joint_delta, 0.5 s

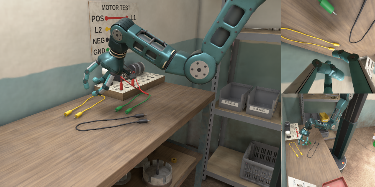R joints 4 18 100 -22 -91 -82, 585 -36 89, 53 26 -80, 3 95 33, 32, tips 0 29 107, 19 11 153, -19 11 153. Torso joints 735. Base. Camera 206 673 359, 26 -90 -34, -96 -28 1

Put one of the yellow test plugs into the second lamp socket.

R532627282645425511499t500500500i501500500m500500500 B500500500
